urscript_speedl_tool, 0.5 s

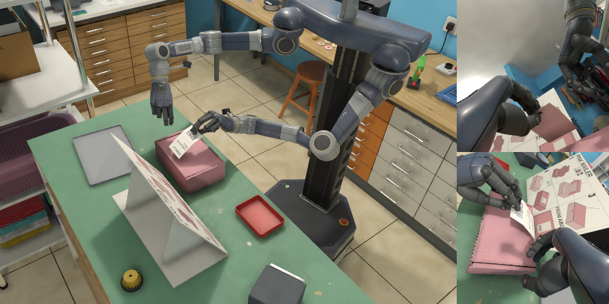R -197 919 1200, 0 100 0, 17 0 -98, 28, tips 15 25 124, 24 69 125, 6 68 125, -10 40 66, -22 39 60. L -92 913 1122, -80 26 -53, 22 97 15, 0, tips 15 -41 124, 23 -51 125, 7 -51 125, -10 -42 56, -22 -42 51. Base. Camera 1068, 2 67 74, 100 -3 0

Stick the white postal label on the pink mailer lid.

speedl(in_tool([0.001, 0.003, 0.000, 0.00, 0.00, 0.00]), a=5) # right
rq_move(179) # right
set_thumb([0.000, 0.000, 0.000]) # right
set_index([0.000, 0.000, 0.000]) # right
set_middle([0.000, 0.000, 0.000]) # right
set_ring([0.000, 0.000, 0.000]) # right
set_little([0.000, 0.000, 0.000]) # right
speedl(in_tool([0.002, 0.023, 0.015, 0.00, -0.02, 0.00]), a=5) # left
rq_move(255) # left
set_thumb([0.000, 0.000, 0.000]) # left
set_index([0.000, 0.000, 0.000]) # left
set_middle([0.000, 0.000, 0.000]) # left
set_ring([0.000, 0.000, 0.000]) # left
set_little([0.000, 0.000, 0.000]) # left
set_base([0.000, 0.000, 0.000])
